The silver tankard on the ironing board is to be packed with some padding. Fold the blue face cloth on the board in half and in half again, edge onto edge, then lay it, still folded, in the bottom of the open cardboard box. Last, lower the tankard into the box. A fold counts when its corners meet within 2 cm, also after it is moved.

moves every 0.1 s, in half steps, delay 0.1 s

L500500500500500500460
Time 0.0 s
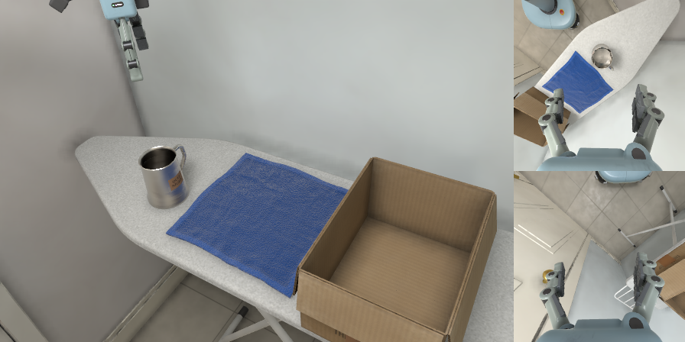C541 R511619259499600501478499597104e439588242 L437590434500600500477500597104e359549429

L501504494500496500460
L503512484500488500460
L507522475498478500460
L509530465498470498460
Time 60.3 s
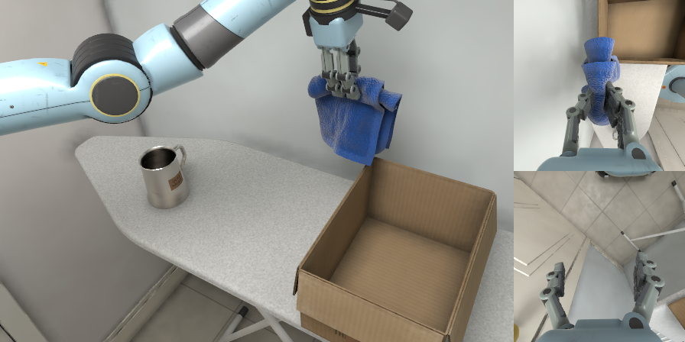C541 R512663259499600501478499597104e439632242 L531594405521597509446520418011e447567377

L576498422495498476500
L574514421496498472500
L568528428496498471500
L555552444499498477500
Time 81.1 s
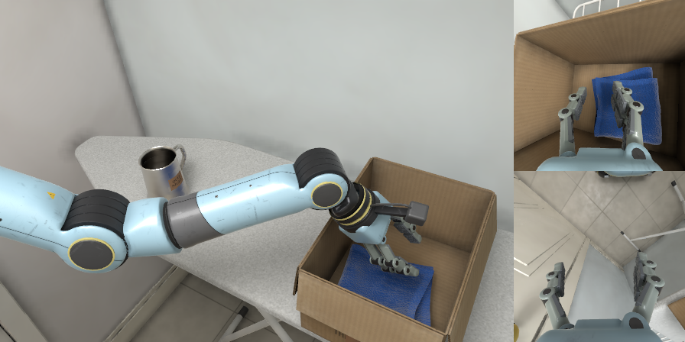C541 R512663259499600501478499597104e439632242 L548646363562578500454537419044e435612353

L474402519500526518500
L458418526499526516500
L439440538499524514540
L420466551498522512540
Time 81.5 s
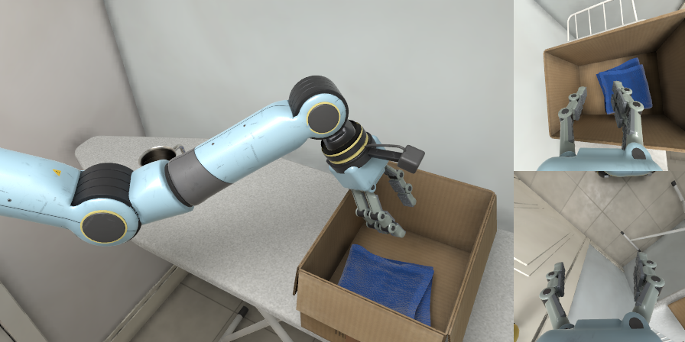C541 R512663259499600501478499597104e439632242 L542627367552585490437530429044e438605360

L411484555498520510540
L408498556498520510540
L406502556496520509540
L406504556496520509527
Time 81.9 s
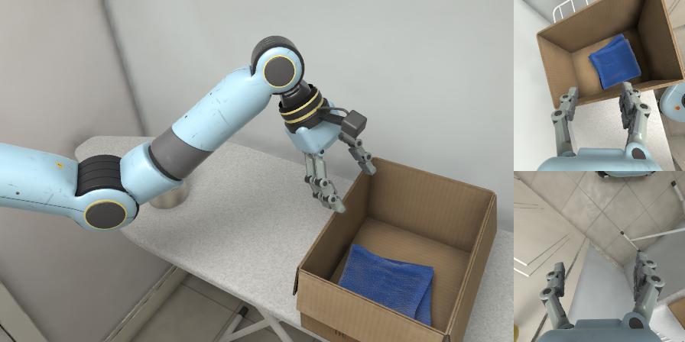C541 R512663259499600501478499597104e439632242 L524622378544588482425525439077e432611371

L406506556496520509500
L406508556496520509500
L406510556494520507500
L406510556494520507500
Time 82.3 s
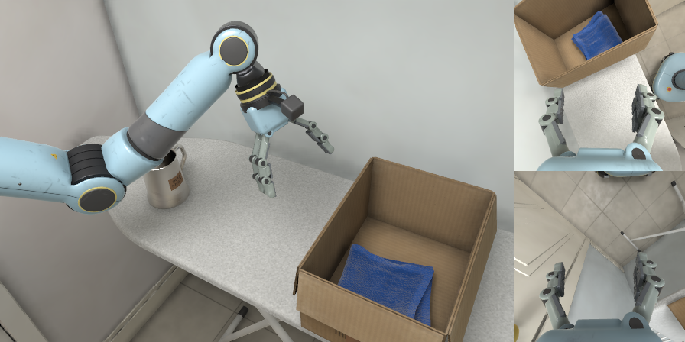C541 R512663259499600501478499597104e439632242 L505623390536589474416520449103e420616386

L406512558494520507500
L406514556494522507500
L406514556494522509500
L406516556492520509500
